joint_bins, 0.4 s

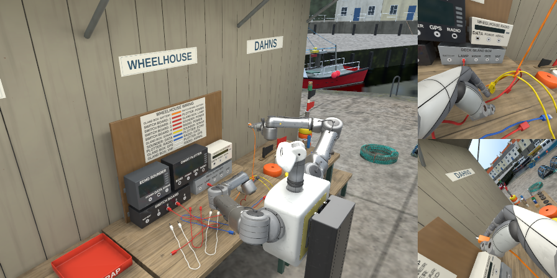R joints 131 106 -121 117 -149 67 -12, 629 -557 500, 98 0 -21, 0 -100 0, 3, tips 16 37 134, 18 62 135, 7 49 67, -11 47 60. L joints 82 -10 -80 57 -148 43 -61, 548 -423 95, -3 -68 -73, -100 4 0, 10, tips 16 -32 134, 16 -69 136, 7 -47 80, -11 -43 71. Torso joints 785. Base. Camera -372 992 1168, 62 -69 -38, -75 -66 -3

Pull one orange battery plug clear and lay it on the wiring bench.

128 128 128 128 128 128 128 0 128 128 128 128 128 128 128 128 128 128 128 128 128 128 128 128 128 128 128 7 129 126 128 129 132 128 128 128 128 128 128 128 128 128 128 128
